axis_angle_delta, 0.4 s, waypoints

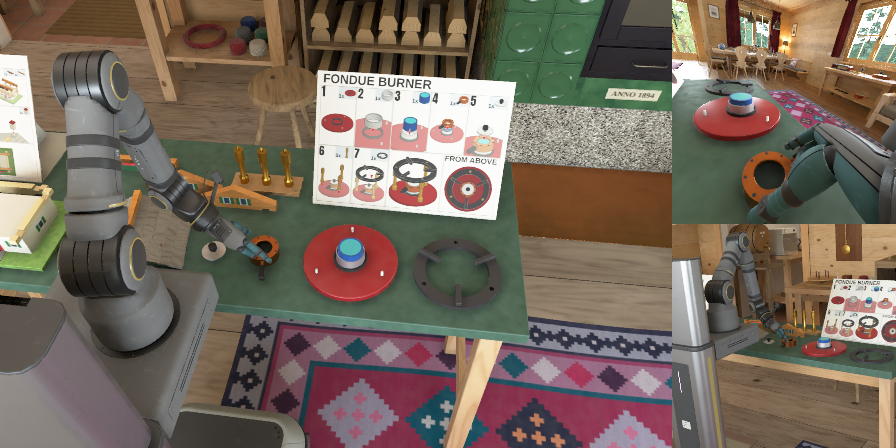R 323 -125 37, 38 -45 -81, -76 -65 0, 57, tips 13 -9 104, 13 85 105, 5 36 62. Base. Camera -402 -422 936, 66 12 -74, 14 -99 -3

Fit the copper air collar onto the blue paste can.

position: 0.5 -0.5 -1.5; rotation: -0.90 -0.44 0.04 0.1; gripper: 5.7; thumb: 0.0 0.0 0.0; index: 0.0 0.2 0.0; middle: 0.0 0.0 0.0
